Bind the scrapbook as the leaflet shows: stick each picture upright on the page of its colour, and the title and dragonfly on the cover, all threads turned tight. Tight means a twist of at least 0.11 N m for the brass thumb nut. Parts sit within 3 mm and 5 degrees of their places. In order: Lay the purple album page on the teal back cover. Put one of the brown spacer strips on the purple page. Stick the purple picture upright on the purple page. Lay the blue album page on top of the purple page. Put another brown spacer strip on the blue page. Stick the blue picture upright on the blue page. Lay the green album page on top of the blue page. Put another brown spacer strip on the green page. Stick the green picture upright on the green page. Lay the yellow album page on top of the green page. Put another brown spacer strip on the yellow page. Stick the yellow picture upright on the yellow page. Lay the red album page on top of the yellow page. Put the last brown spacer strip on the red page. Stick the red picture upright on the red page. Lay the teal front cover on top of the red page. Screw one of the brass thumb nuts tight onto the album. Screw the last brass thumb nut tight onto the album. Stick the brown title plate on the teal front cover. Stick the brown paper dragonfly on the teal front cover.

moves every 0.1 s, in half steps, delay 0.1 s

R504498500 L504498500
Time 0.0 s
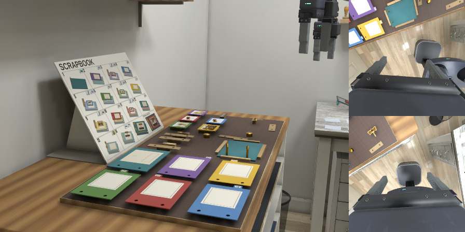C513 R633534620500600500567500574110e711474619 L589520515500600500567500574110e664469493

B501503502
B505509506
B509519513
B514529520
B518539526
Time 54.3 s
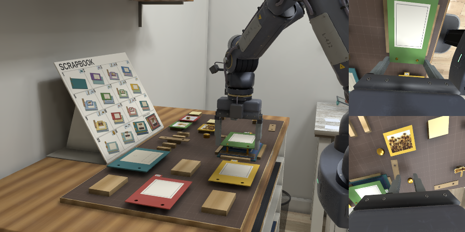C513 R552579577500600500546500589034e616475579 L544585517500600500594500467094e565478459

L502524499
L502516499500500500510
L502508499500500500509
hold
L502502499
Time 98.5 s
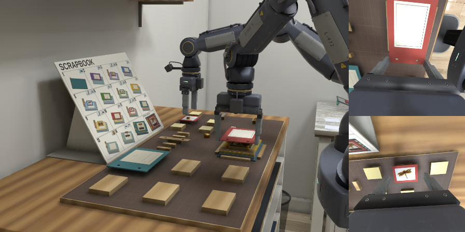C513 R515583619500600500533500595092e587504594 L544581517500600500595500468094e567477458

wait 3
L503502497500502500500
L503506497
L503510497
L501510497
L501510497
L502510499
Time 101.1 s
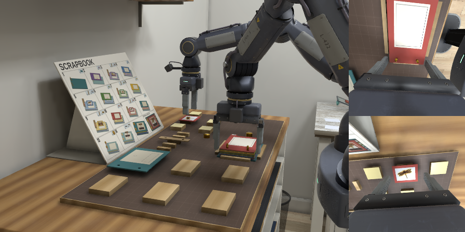C513 R515583619500600500533500595092e587504594 L544587517500600500594500467102e564478460

L470454523
L447460542
L427474558
R502500499 L421490564
L419498565
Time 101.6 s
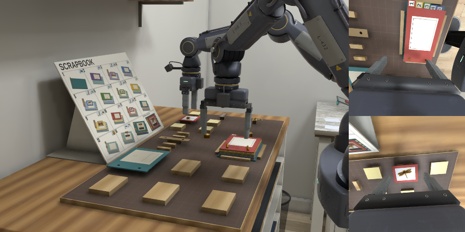C513 R515583619500600500533500595092e587505594 L532578527501600500594499467108e559483466

L417498565
L417498565
L419500565
L421504564
L427510558
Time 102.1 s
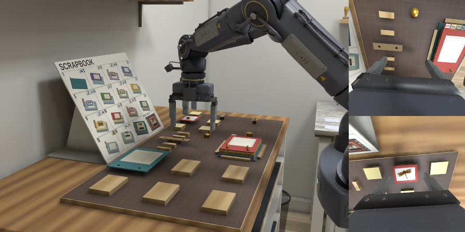C513 R515583619500600500533500595092e587504594 L510578544501600499594499467108e549498482

L451522536
L478528516
L492520503
hold
L501500497
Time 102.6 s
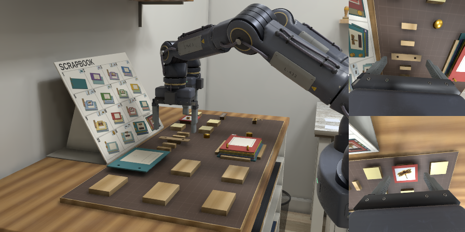C513 R515583619500600500533500595092e587504594 L501583551501600499594499467108e546506489

hold
hold
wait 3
L502508499
L502518499
L501526497
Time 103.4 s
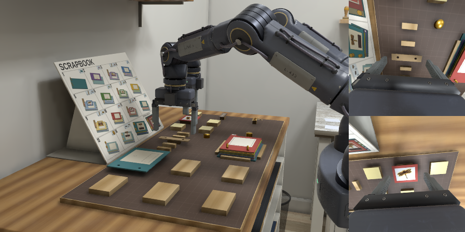C513 R515583619500600500533500595092e587504594 L501585551500600500594500467108e545507489

L501524497
L501516497
L501510497501500502480
hold
L502502499
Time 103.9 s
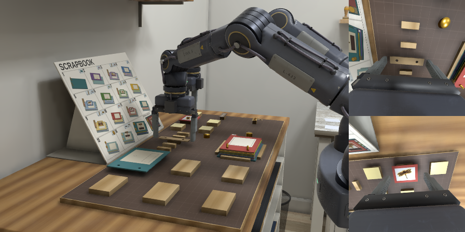C513 R515583619500600500533500595092e587504594 L501590551500600500594500467104e545508490

hold
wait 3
L501500497502500499490
hold
hold
L503482497
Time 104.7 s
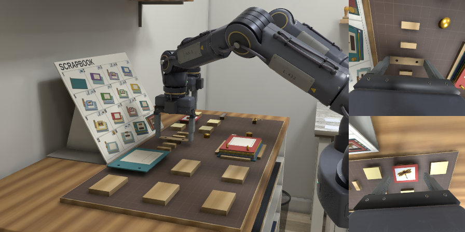C513 R515583619500600500533500595092e587504594 L501590551500600500594500467094e545508489

L506464494
L524446483
L547444464e518446455
L567458449
L579480436
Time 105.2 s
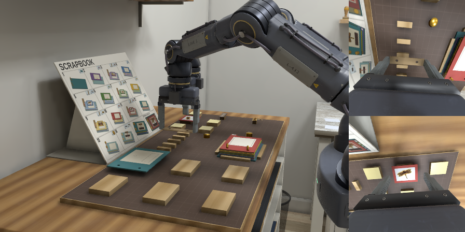C513 R515583619500600500533500595092e587504594 L507580547499600501594501467094e549496480

L585494434
L589496433
L587498435
L587498435
L585500436
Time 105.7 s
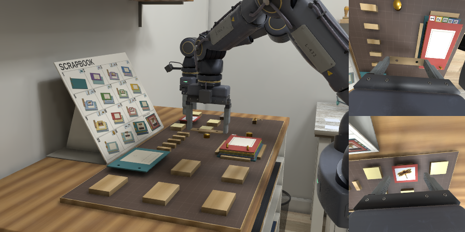C513 R515583619500600500533500595092e587504594 L529578530499600501594501467094e560482465

L580502438
L560510453
L535518473
L517514488
hold
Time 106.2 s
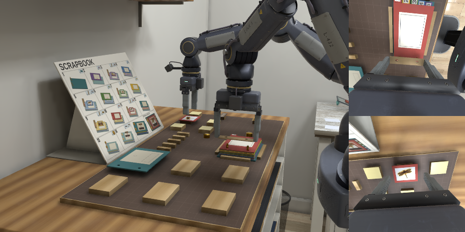C513 R515583619500600500533500595092e587505594 L544581519500600500594500467094e566477458

hold
hold
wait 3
L501504497
L501508497
L501510497
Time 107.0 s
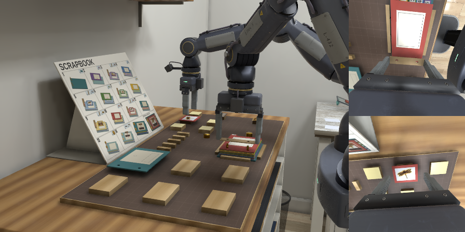C513 R515583619500600500533500595092e587504594 L544582518500600500594500467094e566477458

L502508499
L502508499
L502508499
hold
hold
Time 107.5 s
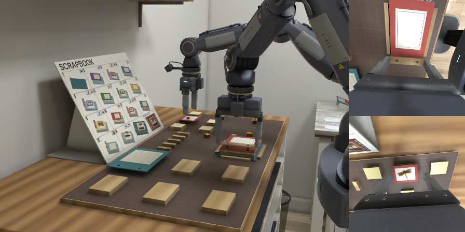C513 R515583619500600500533500595092e587504594 L544584519500600500594500467094e565478459

hold
R502508493
R503518490 L501500497
R503524490 L501504497
R503522497 L501510497
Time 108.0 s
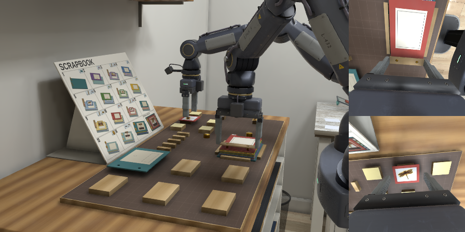C513 R515586618500600500533500595092e587505594 L544585518500600500594500467094e565478459

R502518499 L502510499
R502510499500500500479 L502506499500500500510
R501506497 L502504499500500500508
hold
hold
